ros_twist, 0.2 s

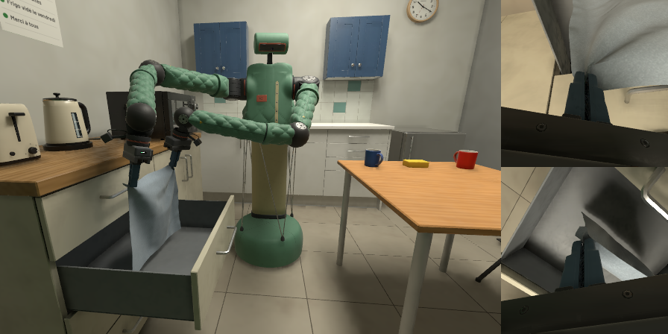R 989 -411 844, 15 -17 -97, -65 -76 3, 2. L 708 -402 841, -1 -33 -94, 93 -35 11, 3. Camera 1649 34 1066, -97 -10 -24, -10 99 0

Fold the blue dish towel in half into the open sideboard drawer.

right_twist: {linear: {x: 0.001, y: 0.040, z: -0.076}, angular: {x: 0.01, y: 0.01, z: 0.02}}
right_gripper: {position: 0.005}
left_twist: {linear: {x: -0.001, y: 0.036, z: -0.072}, angular: {x: 0.00, y: 0.00, z: 0.00}}
left_gripper: {position: 0.005}
